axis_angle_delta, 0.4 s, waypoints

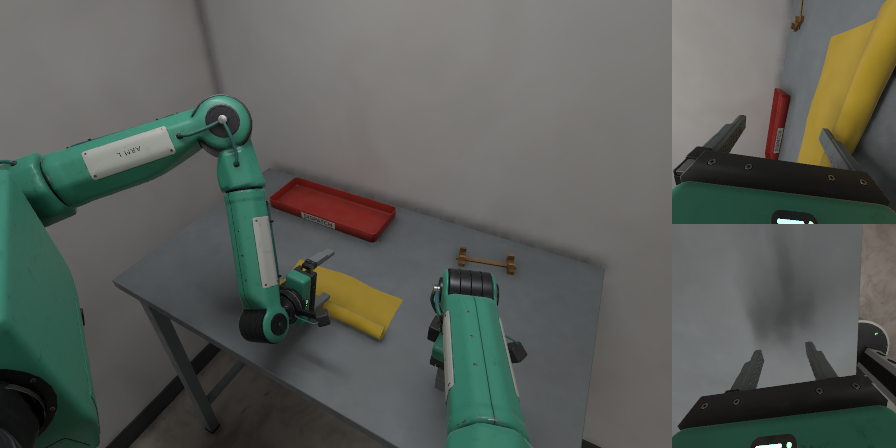R 654 -253 953, 0 1 -100, -91 -41 -1, 62. L 585 64 972, 88 40 -25, -22 -11 -97, 108. Base. Camera 279 -504 1627, 40 68 -62, 84 -54 -4

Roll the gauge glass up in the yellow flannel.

right position: 0.1 0.0 -0.1; rotation: -0.50 0.86 0.08 0.1
left position: 5.6 2.6 -0.7; rotation: -0.26 0.95 -0.17 0.4; gripper: 11.0
base: 0.0 0.0 0.0
